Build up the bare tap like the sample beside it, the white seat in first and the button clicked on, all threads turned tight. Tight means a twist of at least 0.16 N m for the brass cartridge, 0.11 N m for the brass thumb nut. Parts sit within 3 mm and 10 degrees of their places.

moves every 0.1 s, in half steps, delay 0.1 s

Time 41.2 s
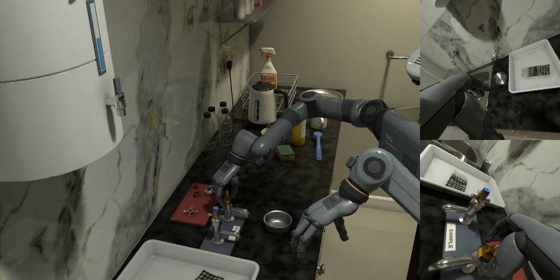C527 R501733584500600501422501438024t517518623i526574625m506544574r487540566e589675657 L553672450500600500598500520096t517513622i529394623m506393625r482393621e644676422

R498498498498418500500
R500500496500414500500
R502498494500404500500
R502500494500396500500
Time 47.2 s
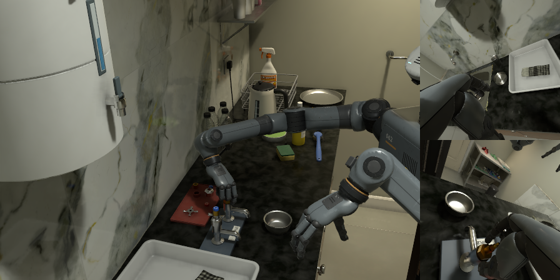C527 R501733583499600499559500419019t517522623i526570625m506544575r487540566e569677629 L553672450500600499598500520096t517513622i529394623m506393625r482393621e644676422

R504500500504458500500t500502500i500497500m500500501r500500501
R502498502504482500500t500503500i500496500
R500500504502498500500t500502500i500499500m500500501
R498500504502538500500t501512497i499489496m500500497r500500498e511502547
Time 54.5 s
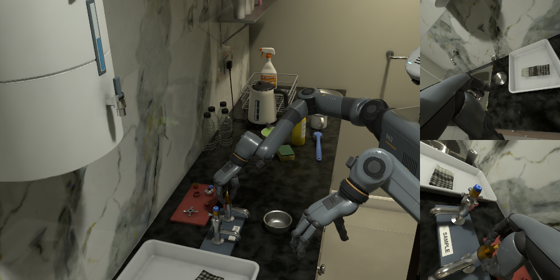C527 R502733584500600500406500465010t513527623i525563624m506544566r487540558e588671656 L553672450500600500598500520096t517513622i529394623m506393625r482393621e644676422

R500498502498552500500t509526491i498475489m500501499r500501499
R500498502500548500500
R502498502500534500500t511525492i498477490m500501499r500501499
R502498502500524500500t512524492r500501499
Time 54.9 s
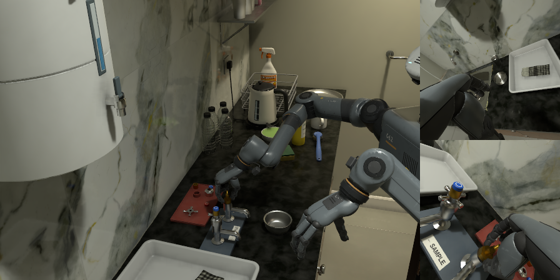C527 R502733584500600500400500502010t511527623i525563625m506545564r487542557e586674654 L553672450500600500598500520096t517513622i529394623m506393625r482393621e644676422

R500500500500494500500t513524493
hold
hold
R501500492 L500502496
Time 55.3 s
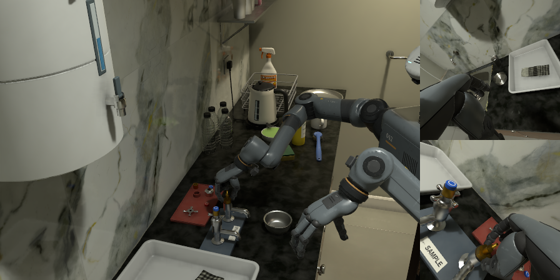C527 R502732585499600500400499505010t515527623i525562624m506545563r486543556e586675654 L553671451500600499598500520096t517513622i529394623m506393625r482393621e644676422

hold
R500500498500500500500 L502500498 B500500500
hold
hold
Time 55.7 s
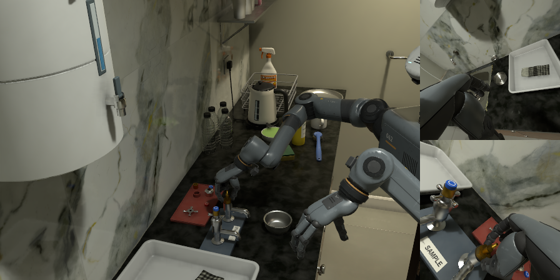C527 R502732586499600500400499506010t515527623i525562624m506545563r486543556e586675654 L553672450500600500598500520096t517513622i529394623m506393625r482393621e644676422

hold
R501500492498498498500t506519495i498484494
R501500490498496498500t502507499i499494499
Rt500499500i500501500
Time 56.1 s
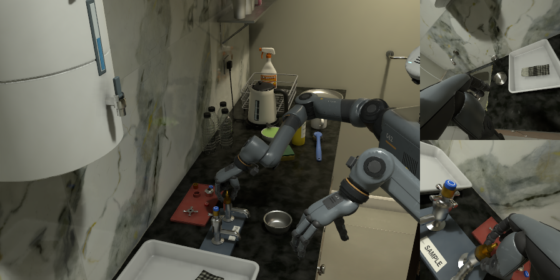C527 R502732586500600500400500505011t515526623i525562624m506545563r486543556e586675654 L553672450500600499598500520096t517513622i529394623m506393625r482393621e644676422

R501498490500500498500i500501500
R502490494500502498500t501499500i500502500
R500478500500506500500t501498500i500502500
R493468519500514500500t502496500i501505500m500499502r500499502
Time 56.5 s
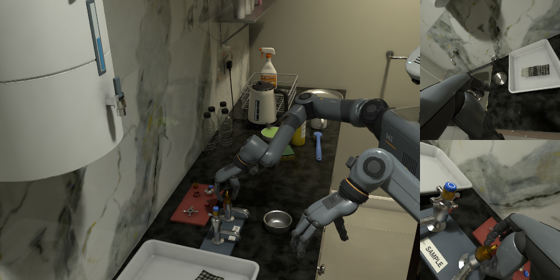C527 R501731585501600500400500507015t514523624i525564625m506545563r486543556e585675653 L553672450500600500598500520096t517513622i529394623m506393625r482393621e644676422

R487468539500524500500t502491500i501512500m500499505r500499505
R478484558500530500500t501488500i501515500m500500506r500498508
R471500570500534500500t501491500m500500506r500498507
R470516578500536498500m500500506r500499505
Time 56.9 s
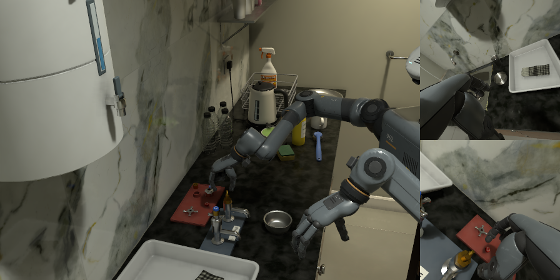C527 R498726594500600500403500526030t516514624i526577625m506544568r487541562e586672654 L554672450500600500598500520096t517513622i529394623m506393625r482393621e644676422

R470524580500538498500m500499505r500500503e500502500
R470530578500536500500i500501500e496504496
R469532576500536502500m500500502
R471538574500536502500
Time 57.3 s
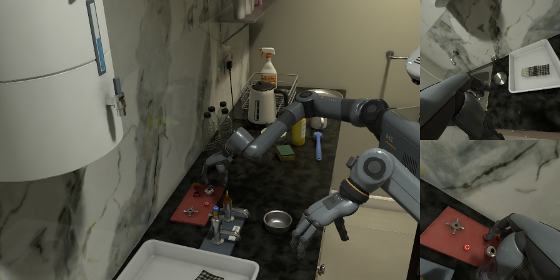C527 R491731612501600499414501552034t517511624i527581625m506544574r487540566e586673654 L553672450500600500598500520096t517513622i529394623m506393625r482393621e644676422

R473540570502536500500
R478538556502532500500
R485530539500526500500
R493516521500514500500
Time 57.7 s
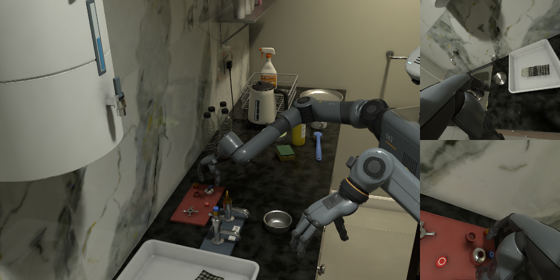C527 R486740626501600499430501572035t517511624i527581625m506544575r487541566e584678651 L553672450500600500598500520096t517513622i529394623m506393625r482393621e644676422

hold
R502500500
hold
R500504500
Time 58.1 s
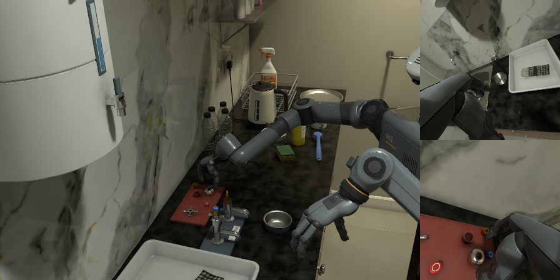C527 R485741628501600499433501574035t517511624i527581625m506544575r487541566e583679650 L553672450500600500598500520096t517513622i529394623m506393625r482393621e644676422

R498526502502500502500
R498548504
R500548502
R500534502
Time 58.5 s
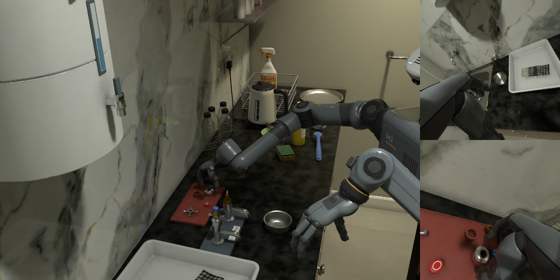C527 R485748628500600500433500574035t517511624i527581625m506544575r487541566e583682649 L553672450500600500598500520096t517513622i529394623m506393625r482393621e644676422

R500524500
R500514500
R500508500e498496498
hold
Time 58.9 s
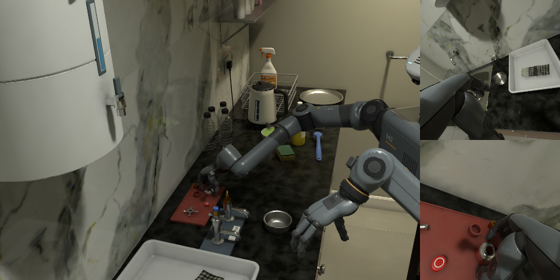C527 R485753628500600501433500574035t517511624i527581625m506544575r487541566e583684648 L553672450500600500598500520096t517513622i529394623m506393625r482393621e644676422

R500498500
hold
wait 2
Rt500506500i499494500
Rt500511500i499489500
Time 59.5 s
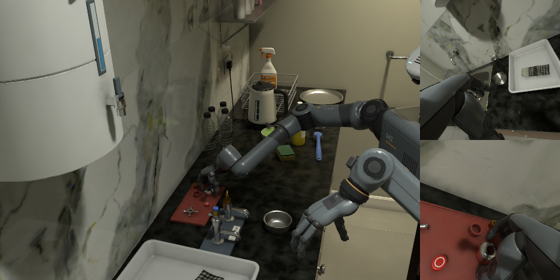C527 R485753628500600500433500574035t517511624i527581625m506544575r487541566e583683648 L553672450500600500598500520096t517513622i529394623m506393625r482393621e644676422

Rt500512500i499488500
Rt500510500i499495500
Rt500498500i500499500
Rt501500499i500496499
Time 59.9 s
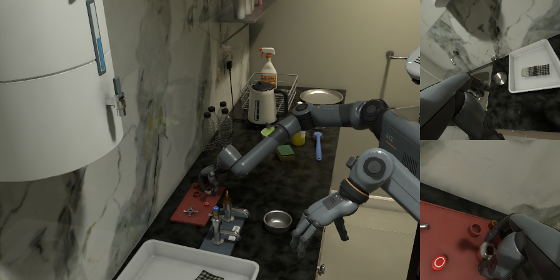C527 R485753628500600500433500574020t516521624i526572625m506544575r487541566e583683648 L553672450500600500598500520096t517513622i529394623m506393625r482393621e644676422

Rt501504499i499491498m500500497r500500498
Rt501509498i499489497r500500497
R502494498t501510498i500491498m500500497
R504484494500496500500t501511498i499491498m500500497r500500497
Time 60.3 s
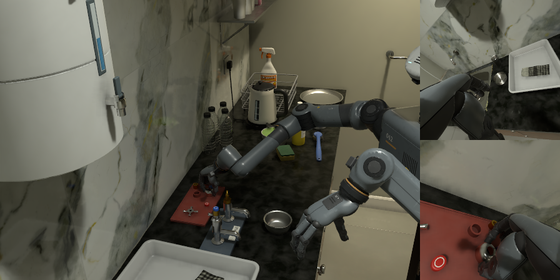C527 R485753628500600500433500574020t516520623i525569624m506544572r487541564e583683648 L553672450500600500598500520096t517513622i529394623m506393625r482393621e644676422

R505472488500492500500m500500497r500500497
R508458477500490500500m500500497
R515444461500486500500t502510499m500500497r500500497
R522430446500480500500
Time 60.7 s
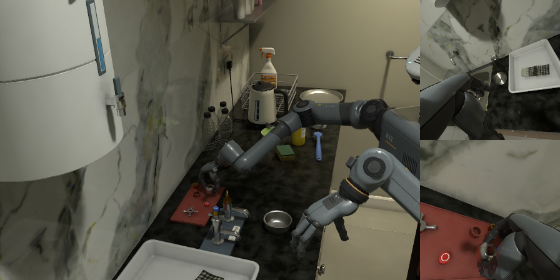C527 R487745624500600500428499570019t516521623i526569625m506544569r487541561e584681650 L553672450500600500598500520096t517513622i529394623m506393625r482393621e644676422

R529426434500478500500m500500497r500501497
R531424428500478500500
R531426426500478498500m500500497r500501498e496468502
R531430424500476498500
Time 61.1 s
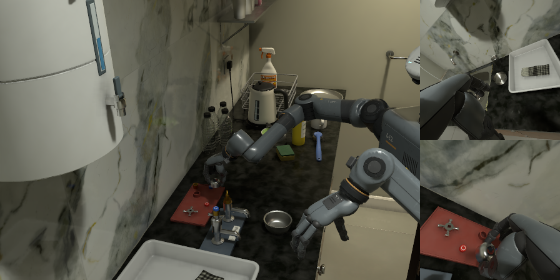C527 R493729610499600500418499557019t516521623i526569625m506544566r487542558e585675653 L553672450500600500598500520096t517513622i529394623m506393625r482393621e644676422

R532436419500474498500
R534442415500472498500m500501499r500501499
R532470421500474500500
R525510436500476500500
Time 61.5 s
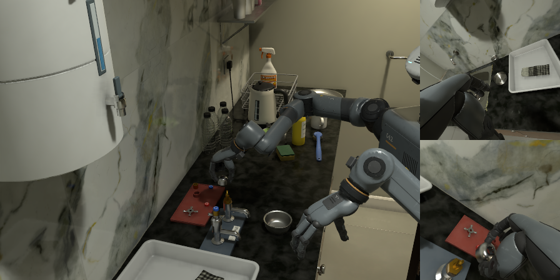C527 R499716592499600501408499539020t516521623i526569625m506545564r486542557e583671652 L553672450500600500598500520096t517513622i529394623m506393625r482393621e644676422

R517540459500482498500
R507546483e500512498
R500540498498498500500
R498526502
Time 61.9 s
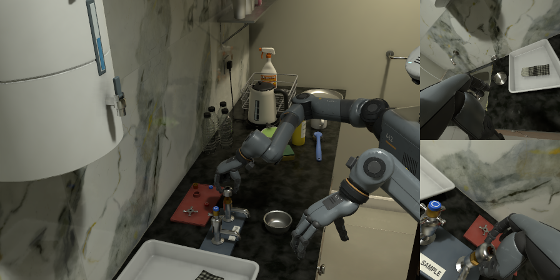C527 R503724584500600501404500530020t516521623i526569625m506545563r486543556e582673650 L553672450500600500598500520096t517513622i529394623m506393625r482393621e644676422

R502516500
R502506500
hold
hold
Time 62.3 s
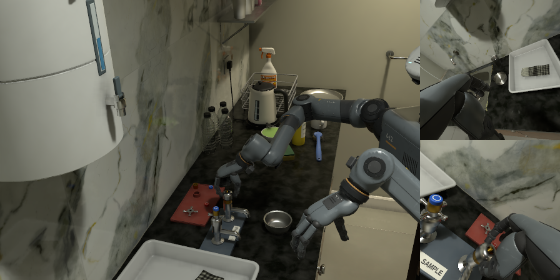C527 R503727584500600500404500530020t516521623i526569625m506545563r486543556e582675650 L553672450500600500598500520096t517513622i529394623m506393625r482393621e644676422

hold
R498502502
R498504502
R498508500
R500510500
R500510500
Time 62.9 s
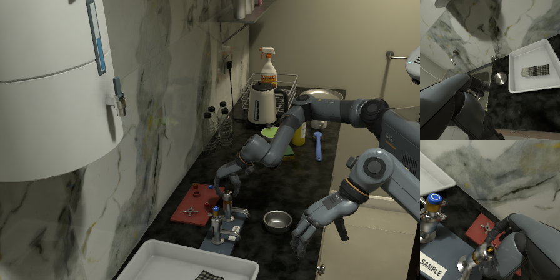C527 R502728584500600500404500530020t516521623i526569625m506545563r486543556e582675650 L553672450500600500598500520096t517513622i529394623m506393625r482393621e644676422

R500510500
R500510500
R500510500
R500508500
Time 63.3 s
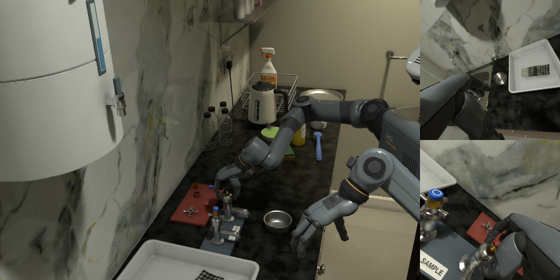C527 R502730584500600500404500529020t516521623i526569625m506545563r486543556e582676650 L553672450500600500598500520096t517513622i529394623m506393625r482393621e644676422

R500506502
R500506502
hold
R502502500
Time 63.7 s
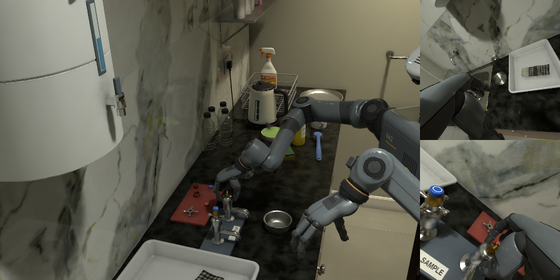C527 R502732584500600500404500530020t516521623i526569625m506545563r486543556e583677650 L553672450500600500598500520096t517513622i529394623m506393625r482393621e644676422

hold
R500502500
hold
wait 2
Re504528496
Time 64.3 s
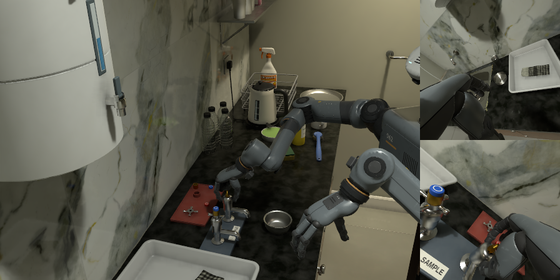C527 R502732584500600500404500530020t516521623i526569625m506545563r486543556e583677650 L554672450500600500598500520096t517513622i529394623m506393625r482393621e644676422

Re508548493
Re509552491
Re509546489
hold
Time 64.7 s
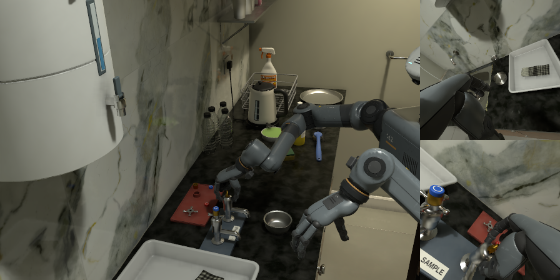C527 R502732584500600500404500530020t516521623i526569625m506545563r486543556e584685649 L553672450500600500598500520096t517513622i529394623m506393625r482393621e644676422

hold
hold
R500502500500498500500t502507499i499493499
Rt501502500i500498500
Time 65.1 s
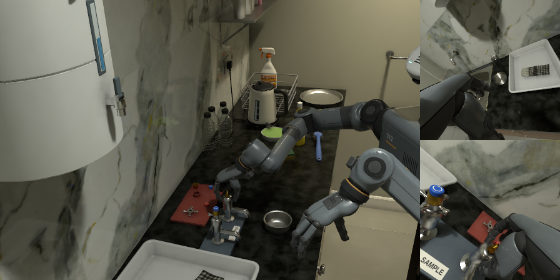C527 R502732584500600500404500529020t516521623i526569625m506545563r486543556e585688648 L554672450500600500598500520096t517513622i529394623m506393625r482393621e644676422

Rt500499500i500501500
R500500500t500498500i500501500
R500490500t500498500i500502500
R498474500500498500500t500498500i500502500
R496452500500494500500t500494500i501507500m500499502r500499502
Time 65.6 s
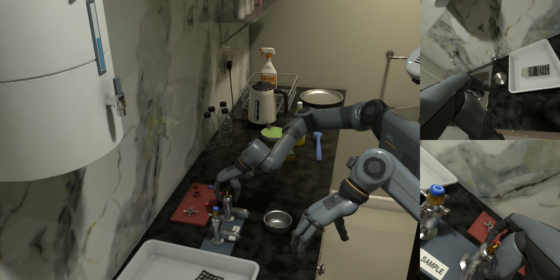C527 R502731584500600500404500529023t516519623i526571625m506545563r486543556e585688648 L553672450500600500598500520096t517513622i529394623m506393625r482393621e644676422

R490440503500490500500t500495500m500500506r500499505
R473436510500482500500m500500506r500500506
R455438517500472500500t501505500i500496500m500500509r500498509
R443466522500466500500t501505500i500497500r500499506
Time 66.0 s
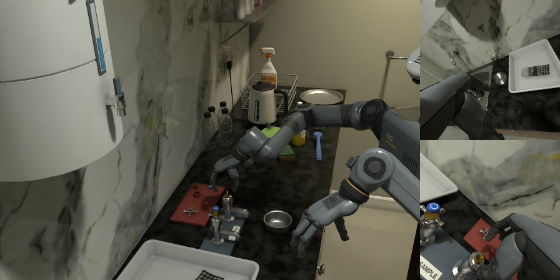C527 R499720585500600500402500521031t516514624i526578625m506545568r487542560e584683649 L554672450500600500598500520096t517513622i529394623m506393625r482393621e644676422

R436498525500464500500t501509499i499493499m500499503r500499502
R434524525500464500500t500504500i500497500m500500502r500500501
R432542525500464502500t500502500i500497500m500500501
R431556523498466502500i500500501
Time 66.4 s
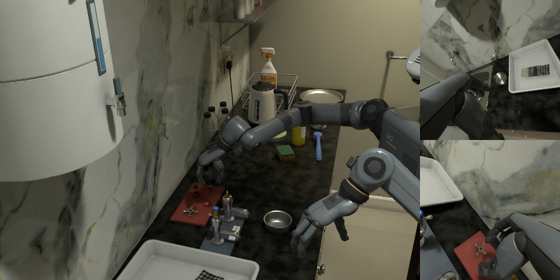C527 R486717591501600501400501494020t517521623i526572624m506544574r487541566e582680648 L553672450500600500598500520096t517513622i529394623m506393625r482393621e644676422

R433566523498466502500t500502500i500497500
R439572522500466502500t500500501i500501500
R447572520500468502500t500499500
R463562515500474502500t500499500i500502500
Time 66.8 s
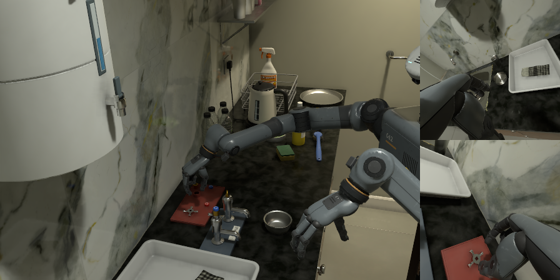C527 R471731596501600500405501468019t517522624i526570625m506544575r487540566e577683640 L553672450500600499598500520096t517513622i529394623m506393625r482393621e644676422

R478548508500482502500
R492528503500490500500
hold
hold
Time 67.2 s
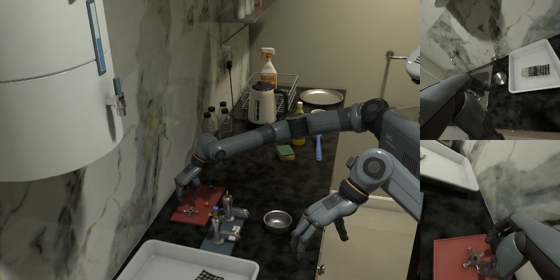C527 R466741598500600500411500454021t517521624i526572625m506544575r487540567e573686632 L553672450500600500598500520096t517513622i529394623m506393625r482393621e644676422

R500500500
hold
R500504500
R500526502
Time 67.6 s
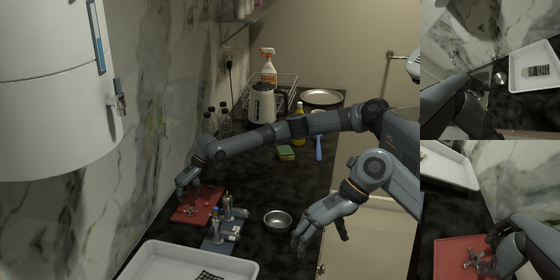C527 R466741598500600500411500454021t517521624i526572625m506544575r487540567e573686632 L553672450500600500598500520096t517513622i529394623m506393625r482393621e644676422

R500548502
R500550500
R498538500
R500526500
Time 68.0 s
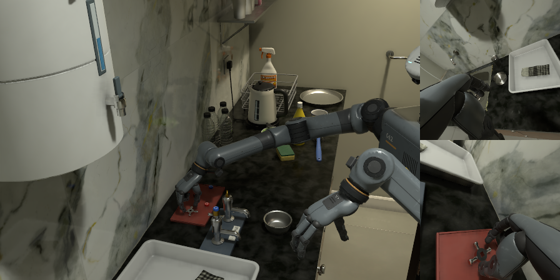C527 R466750598501600500411500454021t517521624i526572625m506544575r487540567e573689629 L553672450500600500598500520096t517513622i529394623m506393625r482393621e644676422

R500516500
hold
R500500500
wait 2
Rt500506500i499494500
Rt500510500i499489500
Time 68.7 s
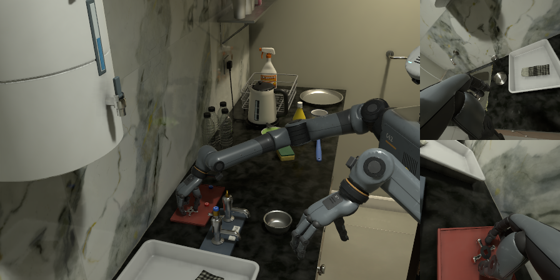C527 R466753598500600500411500454021t517521624i526572625m506544575r487540567e573690628 L553672450500600500598500520096t517513622i529394623m506393625r482393621e644676422

Rt500504499i500496499
Rt500508498i499493498m500500497r500500498
Rt501511498i499491497r500500497
Rm500500497
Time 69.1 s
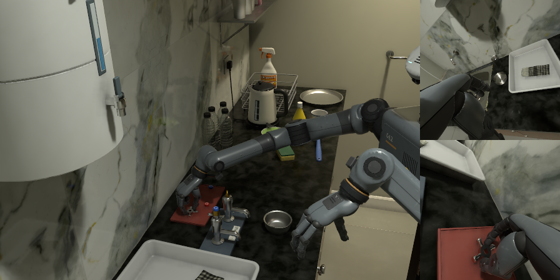C527 R466753598500600500411500454011t517527623i525565624m506544574r487540566e573690628 L553672450500600500598500520096t517513622i529394623m506393625r482393621e644676422

R500492500m500500497r500500497
R502480500500502500500i499491498m500500497r500500497
R502464500t502508498m500500497e504482522
R504448500500504500500i499490497m500500497r500500497
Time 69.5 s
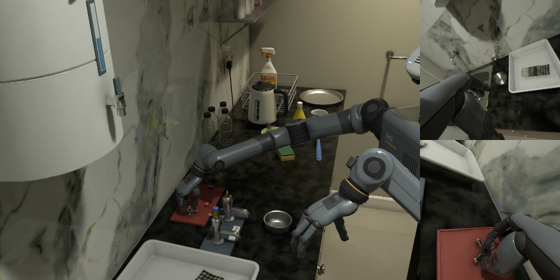C527 R466752598500600500411500455008t516529623i525565625m506544570r487540562e573690629 L553672450500600500598500520096t517513622i529394623m506393625r482393621e644676422

R508426497500508500500
R518410495500512500500i499491497m500500497r500501497
R527400490500516500500
R539404485500520500500t503509497m500500497r500501498
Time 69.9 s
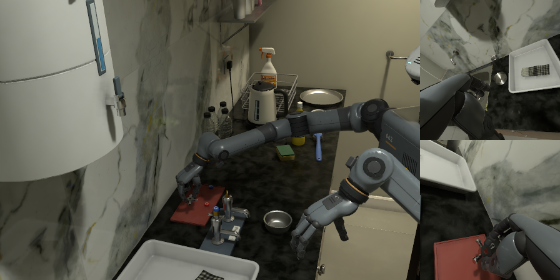C527 R467736598500600500408500460009t516529623i525564624m506544567r487541559e575684636 L553672450500600500598500520096t517513622i529394623m506393625r482393621e644676422

R553414482500526500500
R565430477500532498500
R572448473500536498500m500501499r500501499
R576470472500536498500
